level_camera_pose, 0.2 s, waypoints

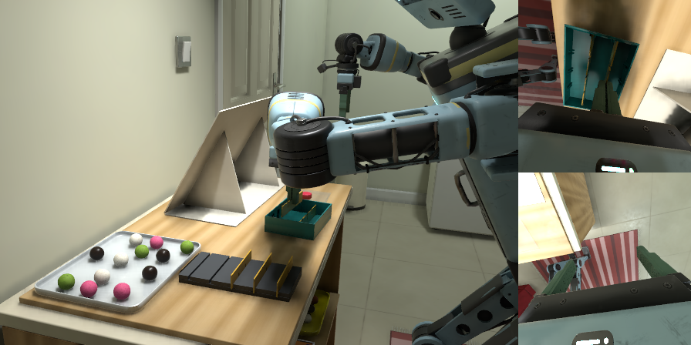R 280 208 1506, 1 100 0, 27 -1 96, 110. L 87 349 1036, -1 100 -4, -92 0 39, 1. Base. Camera 423, 1 27 96, 100 -2 0
R570552627501600500527499596110 L522587509499600496408500539001 B500500500

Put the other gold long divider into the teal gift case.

R570552626500600500527500596110 L522590509500600499408500539000
